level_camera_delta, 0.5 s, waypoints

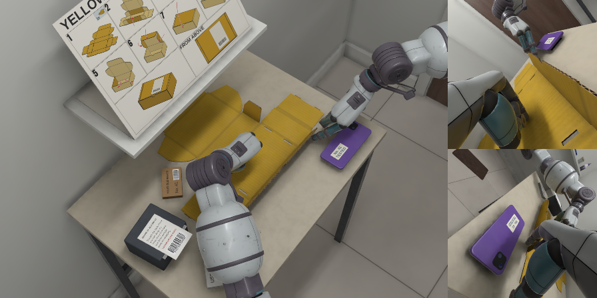R 242 1308 899, -30 89 35, -66 6 -75, 85, tips 21 -14 152, 22 129 152, 8 54 93. L -14 1316 792, -7 91 40, -69 25 -68, 0, tips 29 -53 101, 27 -55 152, 8 -54 93. Base. Camera 1338, -4 85 53, 100 5 0

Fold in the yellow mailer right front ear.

R443484513498500497501t500500500i500500500m500501500 L497518501499500500500t500498499i499502498m500500500 B500500500
